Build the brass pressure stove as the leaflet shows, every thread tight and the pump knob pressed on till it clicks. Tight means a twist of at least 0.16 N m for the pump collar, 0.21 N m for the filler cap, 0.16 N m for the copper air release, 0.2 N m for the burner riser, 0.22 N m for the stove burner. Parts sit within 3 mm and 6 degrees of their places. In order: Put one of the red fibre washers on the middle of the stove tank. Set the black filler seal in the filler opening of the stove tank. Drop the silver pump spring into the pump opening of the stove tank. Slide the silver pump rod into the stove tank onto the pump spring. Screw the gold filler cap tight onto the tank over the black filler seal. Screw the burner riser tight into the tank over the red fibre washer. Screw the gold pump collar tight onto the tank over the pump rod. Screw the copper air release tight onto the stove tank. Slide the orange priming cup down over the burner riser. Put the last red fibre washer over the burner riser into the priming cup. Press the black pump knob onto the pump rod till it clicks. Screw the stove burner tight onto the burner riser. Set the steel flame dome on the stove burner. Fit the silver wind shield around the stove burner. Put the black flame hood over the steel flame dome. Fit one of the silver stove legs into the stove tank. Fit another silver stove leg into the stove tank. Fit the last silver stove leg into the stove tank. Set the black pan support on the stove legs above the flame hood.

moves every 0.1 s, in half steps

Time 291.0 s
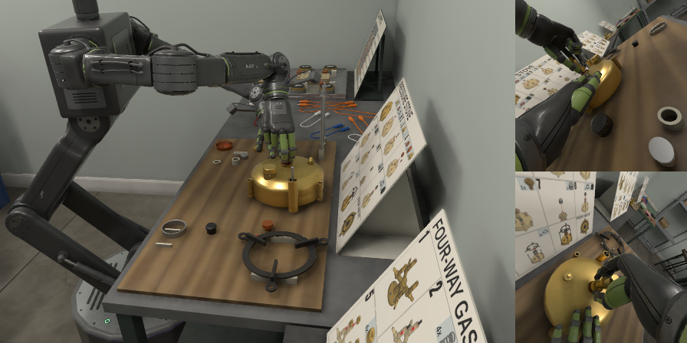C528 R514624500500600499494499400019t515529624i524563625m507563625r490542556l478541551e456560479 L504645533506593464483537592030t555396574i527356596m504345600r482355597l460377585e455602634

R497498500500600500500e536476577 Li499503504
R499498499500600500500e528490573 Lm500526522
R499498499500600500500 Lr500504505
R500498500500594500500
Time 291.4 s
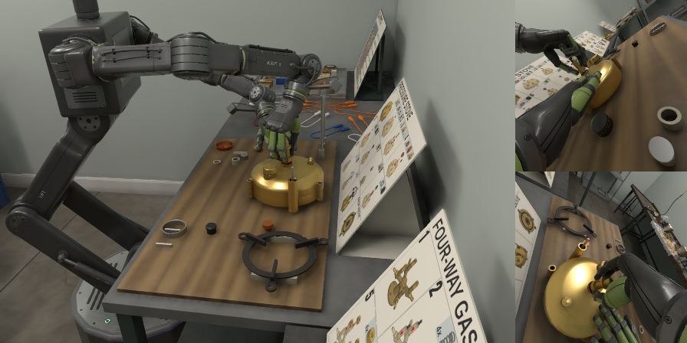C528 R514624500499600499427499431019t515529624i524563625m507563625r490542556l478541551e463559494 L504645534506593464483537592030t555396574i527356597m504345600r482355597l460377585e455602634

R497498500500558500500 Lm501527522
R497498500 Li500503503r501504504
Lm501527522r501503503
Li500503503
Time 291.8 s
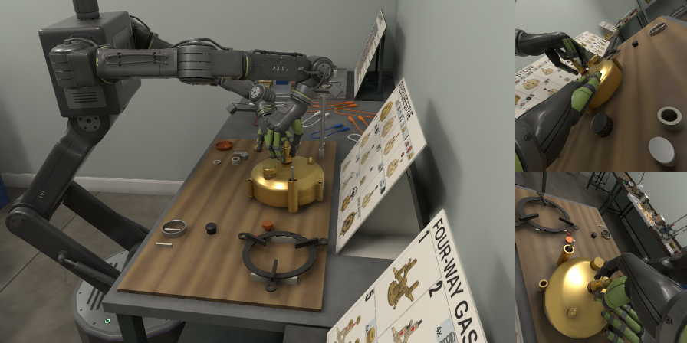C528 R514624500499600499412499453019t515529624i524563625m507563625r490542556l478541551e464562498 L504645533506593464483537591030t555396574i527357597m504346601r482355598l460377585e455602634

Rt501517495i498492497m499492497
R500498500500494500500t500506499i499497499m500497499
R500500500500482500500t500499500i500501500m500501500e497488497
R500500500501446499500t500497500i500503500m500503500
R500498500501410499500t500495500i500505500m500505500
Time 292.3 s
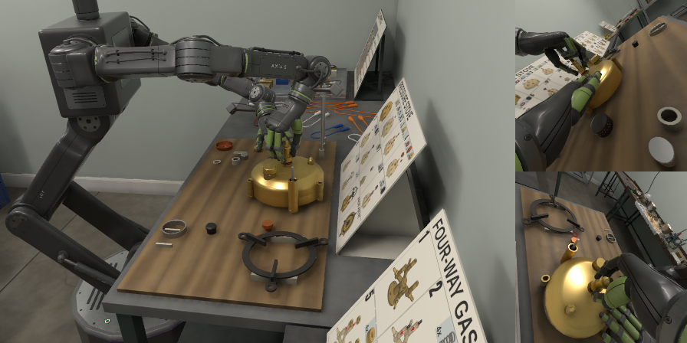C528 R514624500499600499422499437023t515527624i524565625m507565626r490542556l478541551e463559496 L504645533506593464483537591030t555396574i527357597m504346601r482355598l460377585e455602634

R499498499500394500500t500494500i500507500m500507500r500500502l500499501e478452446
R499500499500392500500t500497500m500505500r500498506l501498505 Lm501526522
R499500499500392500500i499502500r500500505l501499504
R499498501500392500500r500500503
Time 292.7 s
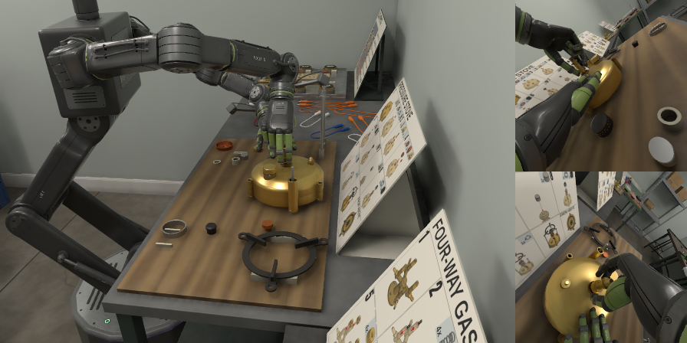C528 R514624500500600499491499400034t515522624i524571625m507571626r490541561l478540555e457550483 L504645533506593464483537591030t555396574i527357597m504346601r482355598l460377585e455602634

R499498501500392500500r500500502l500500502e457470435
R499498501500392500500r500500502
R499498501500394500500r500500502l500500502 Lm501527522
R499500501500394500500r500500502e434518417 Li500502502
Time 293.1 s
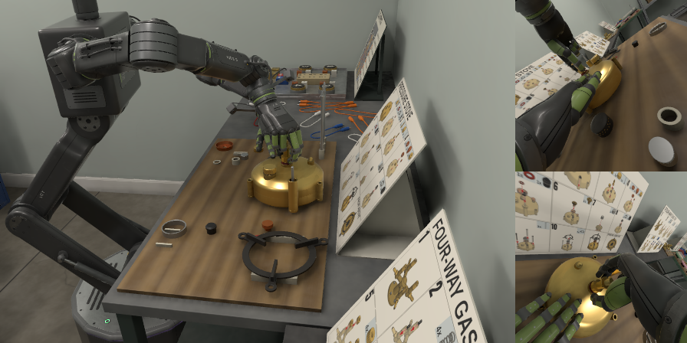C528 R513624501500600499558499419034t515522624i523571625m507572626r490541563l478540557e447546467 L504645533506593464483537591030t555396574i527357597m504346601r482355598l460377585e455602634

R499500499501392501500l500500502
R499498499501394501500
R500496500501406499500r500499501l501500501e446508455 Lm501528522
R500498500501420499500
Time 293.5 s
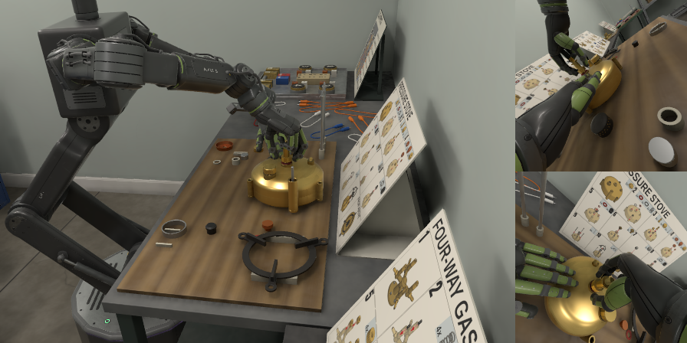C528 R512624500500600499600500492034t515522624i523571625m507572626r490541565l478540559e434550454 L504645533506593464483537591030t555396574i527357597m504346601r482355598l460377585e455602634

R501498499503428500500r500499501l501499501 Li500502503
R503498500503434500500 Lm501528522
R503498500501440499500
R503500500500440500500e497538492 Li500501501r500502502
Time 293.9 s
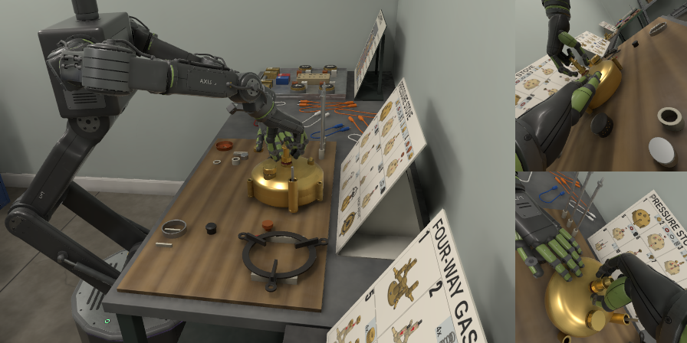C528 R512624500500600500593499536034t515522624i523571625m507572626r490540566l479539560e430552451 L504644533507593464483537591030t555396574i527357597m504346601r482356598l460377585e455602634

R501500499500436500500e502554494 Lm501529522
R500500500500430500500e510562501
R499498501500426500500e521562513 Li500502502e506492487
R499500501500418500500
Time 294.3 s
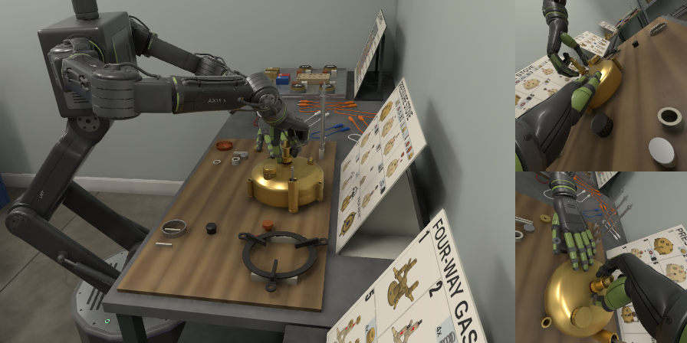C528 R512624499500600501561500580034t515522624i523571625m507572626r490540566l479539560e432564452 L504644533507593464483537591029t555396574i527357597m504346601r482356598l460377585e455602634

R501498501500406500500
R502498504501418499500 Lm502529522
R499498504501456499500 Li500501501
hold
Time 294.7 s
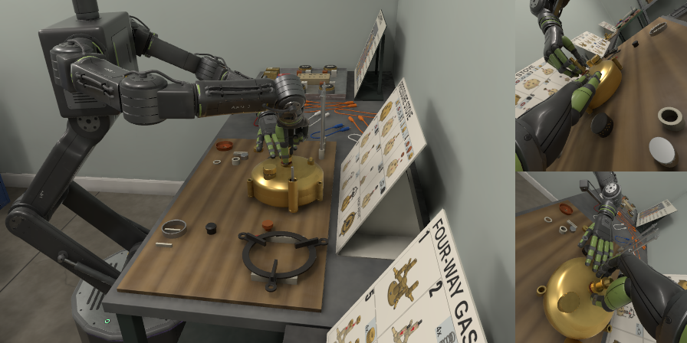C528 R513624499500600502512498599034t515522624i523571625m507572626r490540566l479539560e442569460 L504644533506593464483537591029t555396574i527357597m505346601r483356598l460377585e455602634

R499498499 Lm501528522r500501502
hold
Rt500511500i500489500m500489500
Rt500512500i500488500m500487500 Lr500503503
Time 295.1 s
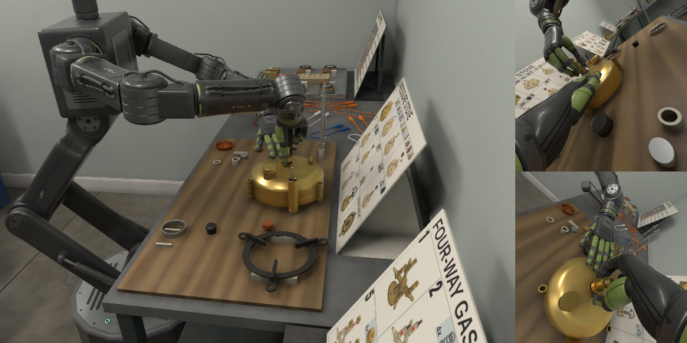C528 R513624499500600501512499599029t515525624i524568626m507569626r490540566l479539560e442569460 L504644533506593464483537591030t555396574i527357597m504346601r482355598l460377585e455602634

Rt500506500i500494500m500495500 Lr500504504
Rt500505498i500499499m500499498r500500499l500500499 Lr500503503
Rt501515495i499496497m499495496r500500497l500500498 Lr500501500
Rt502522492i498491496m499491495l501500497 Lr500501501
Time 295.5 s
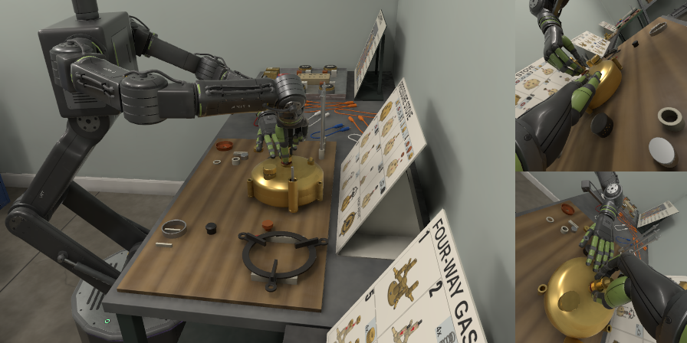C528 R513624499500600501512499599021t515529624i524564625m506565625r490540565l479539559e442569460 L504644533507593464483537591029t555396574i527357597m504346601r482355598l460377585e455602634

R500498500500518500500r500500497 Lm501527522r500501501
R501496501499560499500t502521493i498489497m500489496r500500497l501501497
R500496503499588499500r500500497e440480450
R499496501500588500500r500500497l500500498
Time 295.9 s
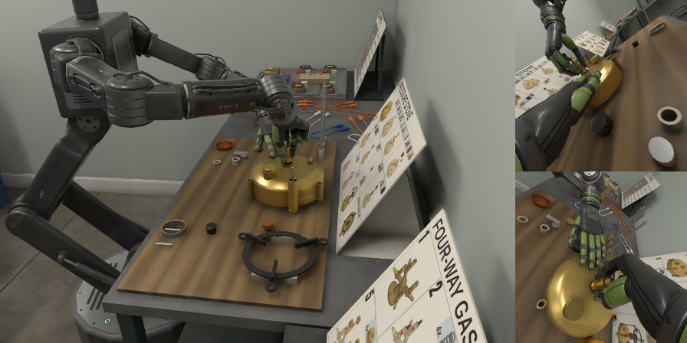C528 R512624499500600500547500588019t515530624i523564625m506565625r490540561l479540555e435567453 L504645533506593464483537591030t555396574i527356596m504346601r482355597l460377585e455602634

R500498500500578500500r500501497l500500498e464472474
R500498500500574500500 Lm501528523
R500498500500572500500r500501498l500501498
R500498500500570500500e494478498
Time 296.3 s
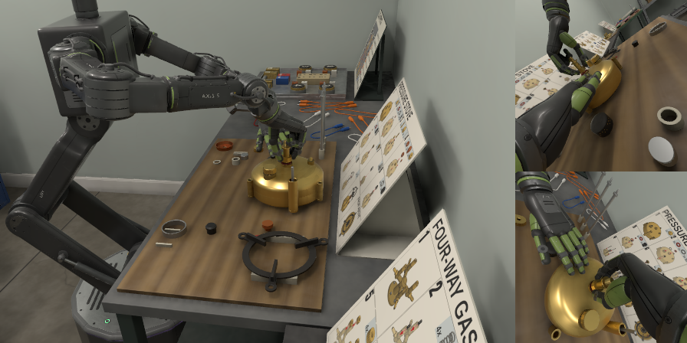C528 R512624500500600500587500550019t515530624i523564625m507565625r490541558l479540553e429562449 L504645533506593464483537592030t555396574i527356596m504345600r482355597l460377585e455602633

R500498500500570500500 Lm501529523
R500498500500576500500r500501499l500501499
R501498501500580500500e525490517
R500498500500588500500 Lr501502503
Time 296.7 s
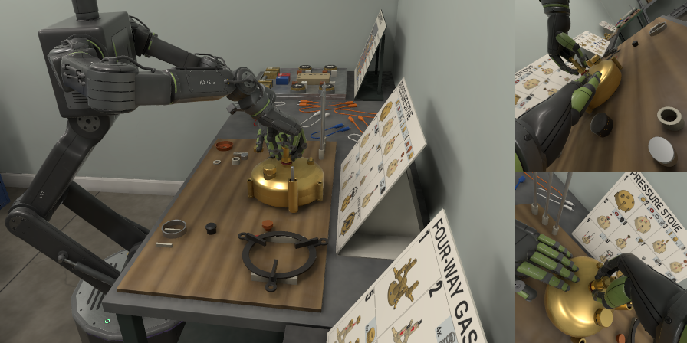C528 R512624500500600500600500498019t515530624i523564625m507565625r490541557l478541552e431559451 L504645533506593464483537591030t555396574i527356596m504346601r482355597l460377585e455602634

R500498500500600500500r500501499l500501499 Li499502503m501529523
R500498500500608500500e566494556 Lm501530523
R501496499500610500500 Lr500501501
R501496499499612501500 Li500501501
